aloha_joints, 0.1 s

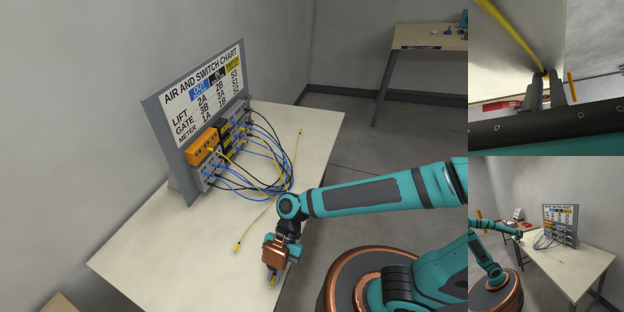R joints 2 -14 137 56 64 -112, 479 150 17, 13 74 -66, -99 17 0, 12. Camera 409 413 756, 34 -68 -65, -93 -34 -13
[0.039, -0.237, 2.389, 0.985, 1.109, -1.961, 0.10]

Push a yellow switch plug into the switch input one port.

[0.053, -0.268, 2.349, 0.966, 1.124, -1.876, 0.00]
